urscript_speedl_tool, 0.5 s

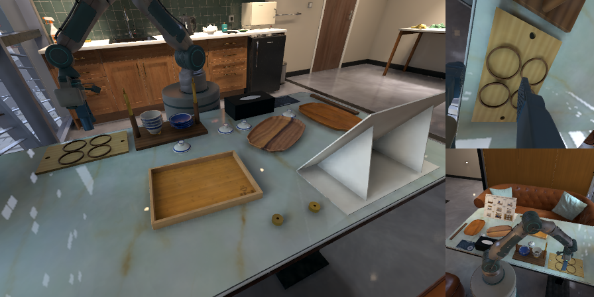R -529 359 698, 13 96 -24, 43 -27 -86, 86. Base. Camera 1187, -2 56 83, 100 3 0

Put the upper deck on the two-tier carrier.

speedl(in_tool([-0.048, 0.004, 0.024, 0.01, -0.01, 0.06]), a=5)
rq_move(10)
set_base([0.000, 0.000, 0.000])
